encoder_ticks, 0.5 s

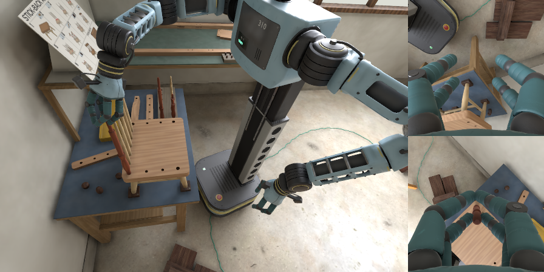R joints 86 5 -82 61 -110 69 -62, 635 59 1150, 42 24 -87, 50 -87 0, 0, tips 19 -7 130, 19 6 131, -19 13 132, -19 -11 132. L joints 86 110 -146 124 -128 32 73, 198 381 864, 15 -15 -98, 71 71 0, 50, tips 19 33 131, 19 -33 131, -19 -33 131, -19 33 131. Torso joints 845. Base. Camera 580 531 1595, -33 -54 -77, -90 43 9
3030,2101,1120,2740,795,2833,1339,0,19,-7,130,19,6,131,-19,13,132,-19,-11,132,3032,3305,382,3461,594,2409,2881,50,19,33,131,19,-33,131,-19,-33,131,-19,33,131,845,0,0,2048

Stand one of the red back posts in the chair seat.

3013,2100,1109,2741,783,2815,1346,0,19,-6,129,19,3,129,-19,6,129,-19,-3,129,3032,3305,382,3461,593,2409,2881,49,19,33,131,19,-33,131,-19,-33,131,-19,33,131,845,0,0,2048
